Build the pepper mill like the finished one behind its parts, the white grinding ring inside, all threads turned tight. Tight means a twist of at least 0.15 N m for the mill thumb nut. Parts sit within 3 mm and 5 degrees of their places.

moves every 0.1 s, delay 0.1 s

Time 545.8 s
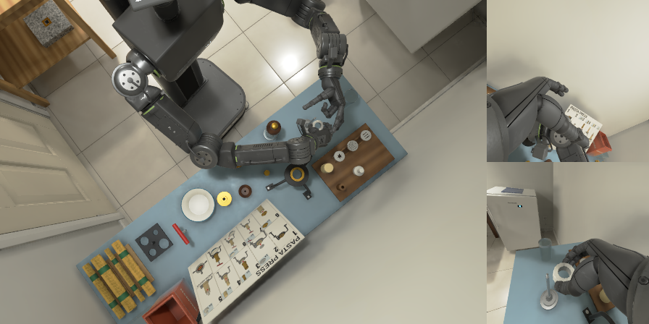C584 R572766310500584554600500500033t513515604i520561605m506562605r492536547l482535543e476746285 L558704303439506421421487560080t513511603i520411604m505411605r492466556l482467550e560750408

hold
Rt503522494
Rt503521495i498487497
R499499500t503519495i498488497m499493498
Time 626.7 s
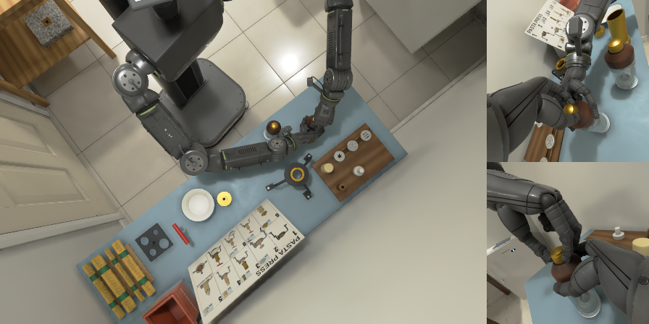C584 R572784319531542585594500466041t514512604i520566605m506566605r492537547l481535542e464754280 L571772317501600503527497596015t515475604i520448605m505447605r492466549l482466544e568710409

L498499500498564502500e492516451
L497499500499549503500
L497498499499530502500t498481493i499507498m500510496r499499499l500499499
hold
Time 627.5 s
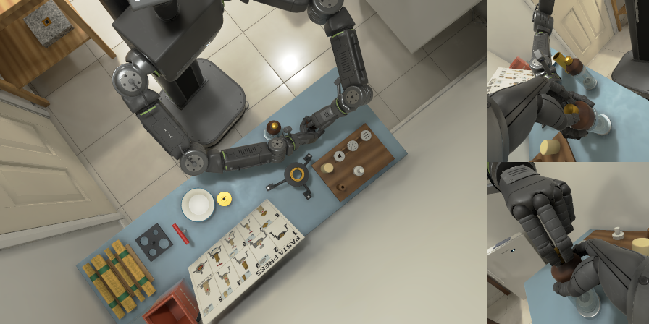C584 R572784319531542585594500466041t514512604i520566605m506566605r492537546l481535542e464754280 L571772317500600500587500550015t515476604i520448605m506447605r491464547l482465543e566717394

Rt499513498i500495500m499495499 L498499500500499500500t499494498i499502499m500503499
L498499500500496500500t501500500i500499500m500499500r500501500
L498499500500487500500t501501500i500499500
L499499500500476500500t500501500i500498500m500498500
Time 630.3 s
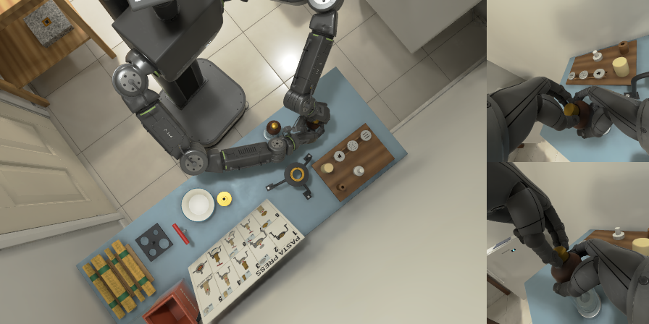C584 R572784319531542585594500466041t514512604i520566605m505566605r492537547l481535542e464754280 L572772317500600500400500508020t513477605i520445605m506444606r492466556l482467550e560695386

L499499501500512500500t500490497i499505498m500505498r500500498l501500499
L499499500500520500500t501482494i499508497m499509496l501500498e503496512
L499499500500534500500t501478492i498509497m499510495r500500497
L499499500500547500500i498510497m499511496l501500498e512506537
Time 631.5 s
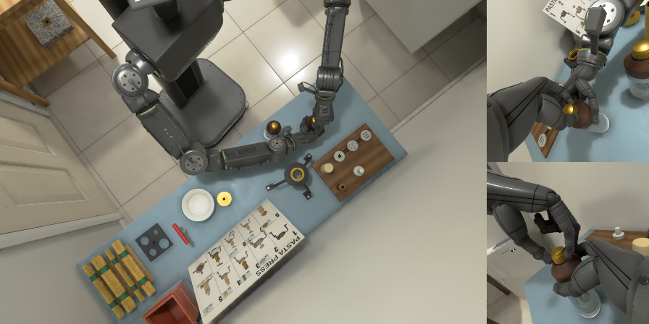C584 R572784319531542585594500466041t514512604i520566605m505566605r492537546l481535542e464754280 L571772317501600503495497600015t513475604i519447605m505446605r492466549l482466544e567703410

L499498500498567502500
L498498500498571502500e497530459
L498498500498566503500
L497498499498547503500
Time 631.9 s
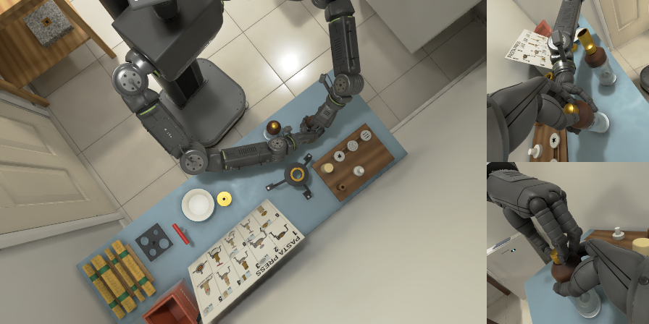C584 R572784319531542585594500466041t514512604i520566605m505566605r492537546l481535542e464754280 L572772317501600502561497579015t514475604i519447605m505446605r492465548l482465544e567715405

L497498499498526502500t498480492i499509497r499499499l500499499
hold
hold
hold
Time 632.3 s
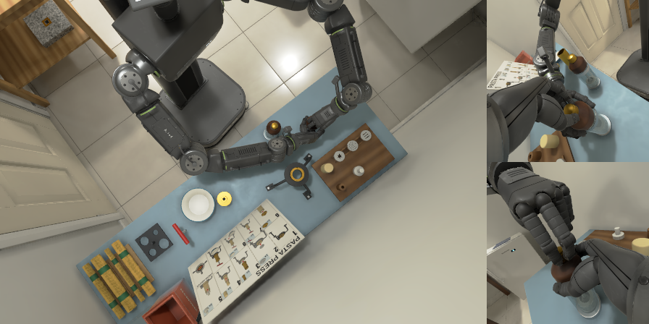C584 R572784319531542585594500466041t514512604i520566605m505566605r492537546l481535542e464754280 L571772317500600500582501557016t514475604i519448605m505446605r491465547l482464543e566718397

hold
L498499500501499500500t498486496i500506499m500506498
L498499500501495500500t500497500i500501500m500501500
L498499500501485500500t500501500i500499500m500499500e502494511
L498499500500474499500t500501500i499498500m500498500
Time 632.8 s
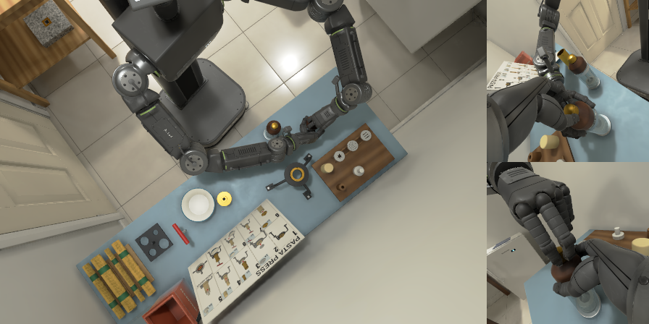C584 R572784319531542585594500466041t514512604i520566605m505566605r492537546l481535542e464754280 L571772317500600500582501557017t514476604i520448605m505446605r491465547l481464543e566718397

L498499500500460499500t500501500i500497500m500498500
L499499500500448500500t500501500i500497500m500497500e504480532
L499499500500441500500t500503499i500496500m500497500
L499499500499438500500
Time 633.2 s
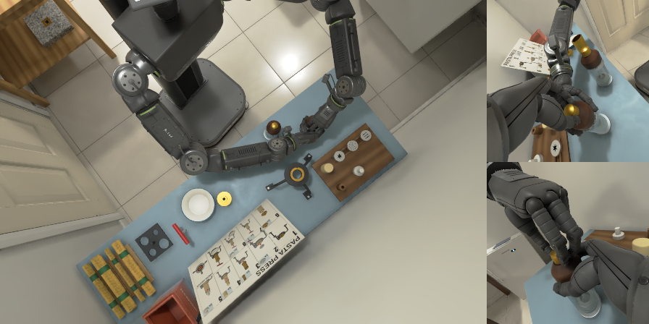C584 R572784319531542585594500466041t514512604i520566605m505566605r492537546l481535542e464754280 L571772317501600501555499583022t513479605i520445605m505444605r491465547l481464543e567715405

L498499500498439500500m500498500r500500501l500500501
L497498500497442501500t500501500i500499500r500500503l500501502e497476503
L497498499497442501500i500499500r500501503l501502505e499493499
L499498499498439500500t499500501i500499500m501499500r500501506l500501503
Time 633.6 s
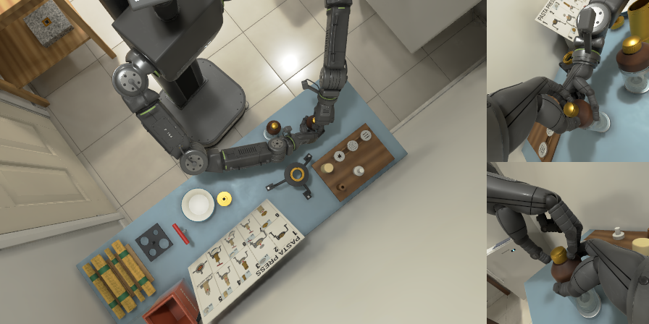C584 R572784319531542585594500466041t514512604i520566605m505566605r492537546l481535542e464754280 L572773317501600502493498600027t513481604i519442605m505441605r491465548l481465544e567703410

L501498498498436499500l501501504
L501497498498435498500l501501502e497502468
L501497498498434498500l501501502e493495457
L501498499499435498500r500500501e486482446
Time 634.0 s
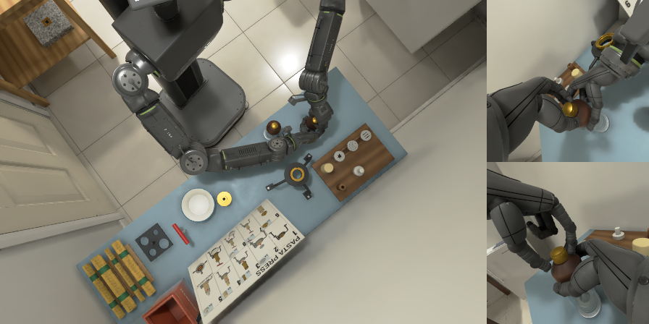C584 R572784319531542585594500466041t514512604i520566605m505566605r492537546l481535542e464754280 L571773317499600502433498574029t513482605i519441605m506439605r491466554l482467548e567704405

L501498500499449498500i501499500l500500501e485479452
L500498500500468498500r500500501
L500498501
hold
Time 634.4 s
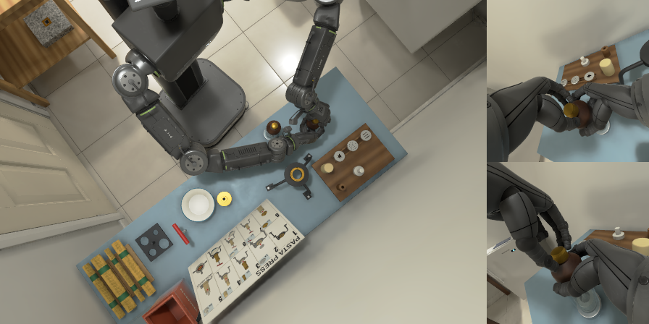C584 R572784319531542585594500466041t514512604i520566605m505566605r492537546l481535542e464754280 L571772317500600499403500525029t512482605i520440605m506440605r491466555l482467549e563699392

hold
hold
Lt500498500m500501500
L500499500500502500500t500494500i500504500m500505500
L500499500500503500500
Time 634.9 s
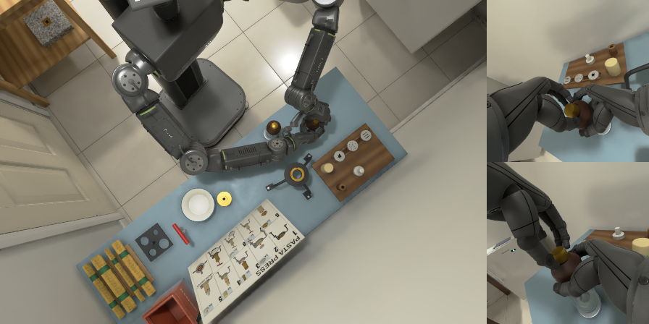C584 R572784319531542585594500466041t514512604i520566605m505566605r492537546l481535542e464754280 L572772317500600500402500520029t512481605i520440605m506440605r491466555l482467550e563698391

L499500500500506500500t500495500i500504500m500505500
L499500500500511500500t500500499i500504500m500504500
L499500500500520500500t500495498i499501499m500502499
L499500500500534500500t501486496i499504499m499505498r500500498l500500499e506500525
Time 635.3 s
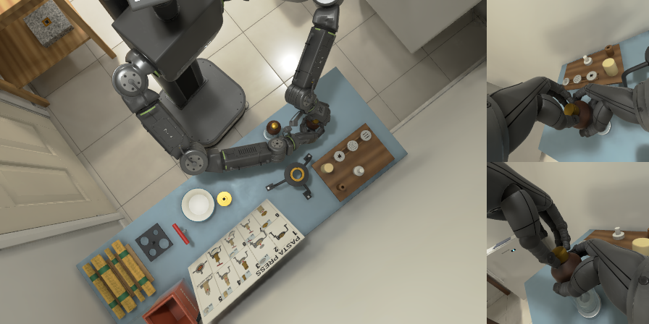C584 R572784319531542585594500466041t514512604i520566605m505566605r492537546l481535542e464754280 L572772317500600500403500526020t513478605i520444605m506445606r491466555l482467550e563698392

L499500500500547500500t502478493i499508498m499508496l500500498
L499499501500557500500t501478492i499509497m500509496r500500498l501500498e507501538
L499499501500562500500i499509497m500510496r500500498l501499498e507508537
L499499501499563500500r500500498l501499498
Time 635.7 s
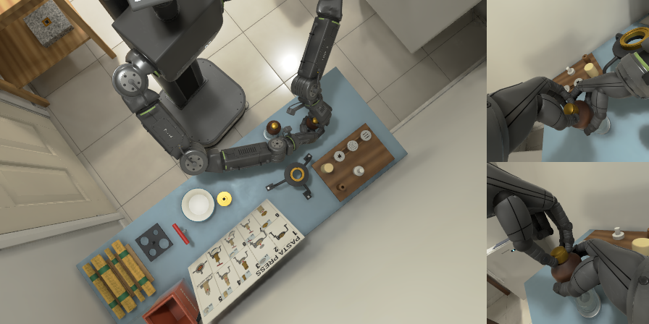C584 R572784319531542585594500466041t514512604i520566605m505566605r492537546l481535542e464754280 L571772317500600501423499564017t514475604i520446605m505445605r491466553l482467548e565698401

L499499500498560500500r500500498
R499501501 L499499499498558500500t499480493r500500498l500500498e505523515
L500499499498557500500
L499499499498559500500t498482494i498508498r500500498l500500498
